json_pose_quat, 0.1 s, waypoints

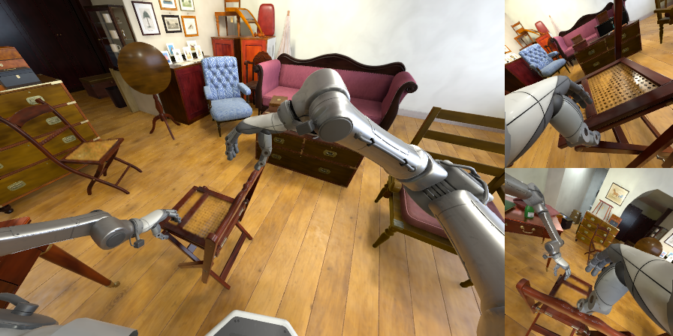R 481 87 874, -11 25 -96, 26 94 22, 59, tips 12 13 134, 25 89 135, 6 89 135, -12 89 131. L 459 416 474, 13 -21 -97, -97 18 -17, 59, tips 12 -13 133, 25 -88 136, 6 -88 135, -11 -89 132. Base. Head 9 41. Camera 137 15 1152, 75 11 -66, 15 -99 0
{"right": {"position": [0.481, 0.087, 0.874], "rotation": [0.069, -0.122, -0.983, -0.120], "gripper": 0.059, "thumb": [0.012, 0.013, 0.134], "index": [0.025, 0.089, 0.135], "middle": [0.006, 0.089, 0.135], "ring": [-0.012, 0.089, 0.131]}, "left": {"position": [0.459, 0.416, 0.474], "rotation": [0.014, 0.627, -0.769, 0.123], "gripper": 0.059, "thumb": [0.012, -0.013, 0.133], "index": [0.025, -0.088, 0.136], "middle": [0.006, -0.088, 0.135], "ring": [-0.011, -0.089, 0.132]}, "base": [0.000, 0.000, 0.000], "head": [0.151, 0.713]}

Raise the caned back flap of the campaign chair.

{"right": {"position": [0.480, 0.088, 0.881], "rotation": [0.069, -0.126, -0.982, -0.124], "gripper": 0.060, "index": [0.025, 0.088, 0.135], "middle": [0.007, 0.090, 0.135]}, "left": {"position": [0.471, 0.432, 0.477], "rotation": [0.016, 0.647, -0.758, 0.080], "gripper": 0.060, "index": [0.025, -0.089, 0.136], "middle": [0.006, -0.089, 0.135], "ring": [-0.012, -0.090, 0.131]}, "base": [0.000, 0.000, 0.001]}
